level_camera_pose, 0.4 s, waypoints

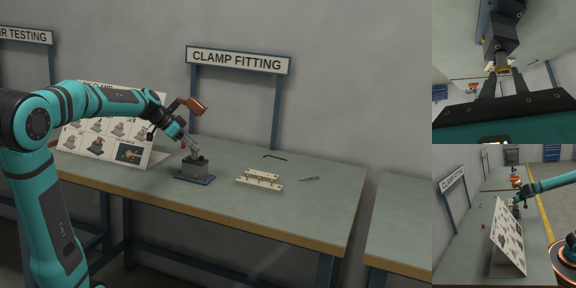R -50 498 1373, 74 66 13, -18 0 98, 34. Camera 1482, 2 34 94, 100 -5 0
R488624593574566513482500598034

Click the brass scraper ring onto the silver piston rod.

R488632593574566514482500598024
